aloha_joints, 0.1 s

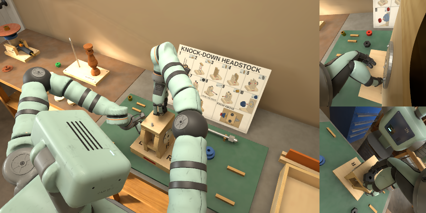R joints 122 10 -98 35 -93 141 -10, 496 49 246, 22 1 -98, -97 -9 -22, 27, tips 15 20 104, 20 59 105, 6 59 105. L joints 102 65 -104 125 -135 61 -54, 460 117 75, -4 -57 -82, -75 -52 40, 39, tips 12 -14 104, 20 -65 105, 5 -66 105. Torso joints 241. Base. Camera -18 -256 908, 58 36 -74, 50 -87 -3
[1.776, 1.132, -1.815, 2.175, -2.358, 1.067, -0.945, 0.49, 0.012, -0.014, 0.104, 0.020, -0.065, 0.105, 0.005, -0.066, 0.105, 2.129, 0.179, -1.715, 0.611, -1.624, 2.468, -0.173, 0.33, 0.015, 0.020, 0.104, 0.020, 0.059, 0.105, 0.006, 0.059, 0.105, 0.241, 0.000, 0.000, 0.000]

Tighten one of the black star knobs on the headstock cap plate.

[1.769, 1.119, -1.815, 2.166, -2.361, 1.067, -0.938, 0.66, 0.014, -0.006, 0.105, 0.020, -0.065, 0.105, 0.005, -0.079, 0.107, 2.038, 0.303, -1.495, 0.773, -1.523, 2.172, 0.590, 0.15, 0.014, 0.034, 0.100, 0.019, 0.051, 0.103, 0.005, 0.050, 0.102, 0.241, 0.000, 0.000, 0.000]
